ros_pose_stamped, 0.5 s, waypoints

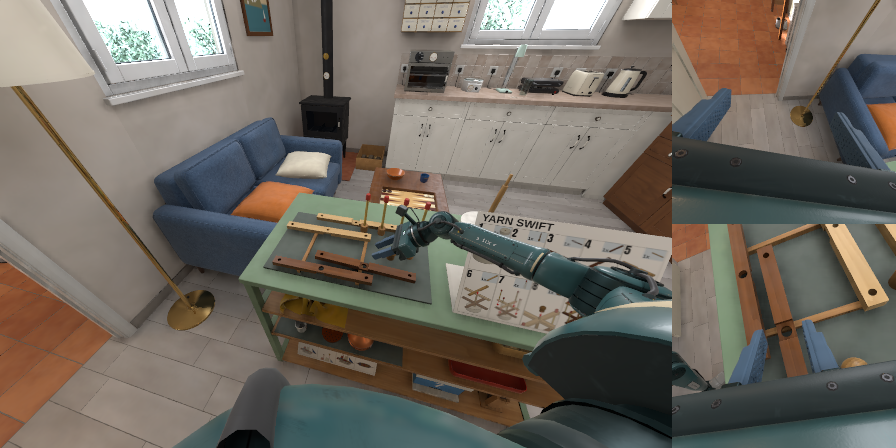R 542 -280 109, 40 62 -68, 82 -58 -4, 40. L 280 443 555, 64 59 -50, 68 -73 0, 110. Base. Head -16 40. Camera 111 -23 622, 74 -21 -64, -27 -96 0
right_pose: {position: {x: 0.5419, y: -0.2799, z: 0.1088}, orientation: {x: -0.816, y: -0.415, z: -0.349, w: 0.201}}
right_gripper: {position: 0.0399}
left_pose: {position: {x: 0.2802, y: 0.4433, z: 0.5551}, orientation: {x: -0.805, y: -0.316, z: -0.466, w: 0.184}}
left_gripper: {position: 0.1100}
base: {forward: 0.0000, left: 0.0000, turn_left: 0.000}
head: {pan: -0.272, tilt: 0.699}

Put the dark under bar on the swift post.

right_pose: {position: {x: 0.5354, y: -0.2724, z: 0.0971}, orientation: {x: -0.792, y: -0.455, z: -0.353, w: 0.204}}
base: {forward: 0.0000, left: -0.0001, turn_left: 0.000}
head: {pan: -0.270, tilt: 0.697}
